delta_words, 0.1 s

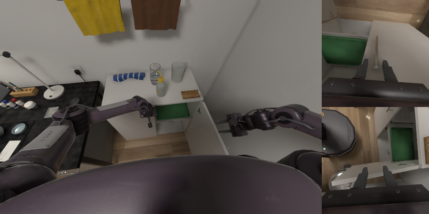R 336 576 232, -34 91 22, -12 -27 95, 38. L -93 738 394, -4 94 34, -99 0 -14, 36. Base. Camera 1039, 0 84 54, 100 0 0

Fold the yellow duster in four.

R left 29 up 13 away 24 tipaway 7 ccw 1 tipleft 3 L left 1 up 30 near 3 cw 1 tipleft 1 B500500500
